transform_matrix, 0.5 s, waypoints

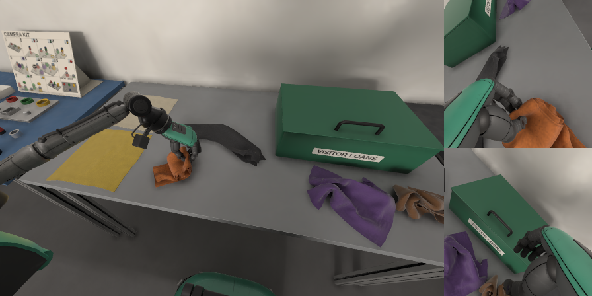R 427 -374 283, 0 0 -100, 98 21 0, 47, tips 15 16 124, 21 78 125, 4 78 125, -13 78 122, -27 80 109. L 455 212 50, -3 14 -99, -33 93 14, 3, tips 16 -42 122, 21 -60 126, 4 -60 124, -13 -55 122, -27 -57 110. Base. Head 12 40. Camera 144 17 479, 65 15 -74, 20 -98 -3
right matrix: -0.214 0.977 0.002 0.427 0.977 0.214 0.002 -0.374 0.001 0.002 -1.000 0.283; gripper: 0.047; thumb: 0.015 0.016 0.124; index: 0.021 0.078 0.125; middle: 0.004 0.078 0.125; ring: -0.013 0.078 0.122; little: -0.027 0.080 0.109
left matrix: -0.944 -0.330 -0.032 0.455 -0.331 0.934 0.137 0.212 -0.016 0.140 -0.990 0.050; gripper: 0.003; thumb: 0.016 -0.042 0.122; index: 0.021 -0.060 0.126; middle: 0.004 -0.060 0.124; ring: -0.013 -0.055 0.122; little: -0.027 -0.057 0.110
base: 0.000 0.000 0.000
head: 0.201 0.700

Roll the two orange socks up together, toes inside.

right matrix: -0.214 0.977 0.002 0.427 0.977 0.214 0.001 -0.374 0.000 0.002 -1.000 0.283
left matrix: -0.941 -0.337 0.044 0.444 -0.340 0.936 -0.091 0.234 -0.011 -0.100 -0.995 0.065; gripper: 0.000; thumb: 0.017 -0.055 0.117; index: 0.020 -0.048 0.122; middle: 0.004 -0.055 0.123
